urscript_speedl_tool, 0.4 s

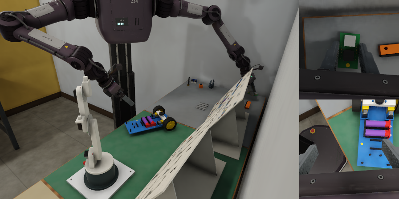R -115 400 801, 55 77 32, 50 0 -86, 110. L 674 497 1078, 37 87 -34, -69 0 -73, 33. Base. Camera 546, 0 45 89, 100 0 0

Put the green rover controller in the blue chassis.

speedl(in_tool([0.000, -0.001, 0.000, 0.00, 0.00, 0.00]), a=5) # right
rq_move(0) # right
speedl(in_tool([-0.134, 0.181, -0.106, -0.07, 0.00, 0.12]), a=5) # left
rq_move(200) # left
set_base([0.000, 0.000, 0.000])
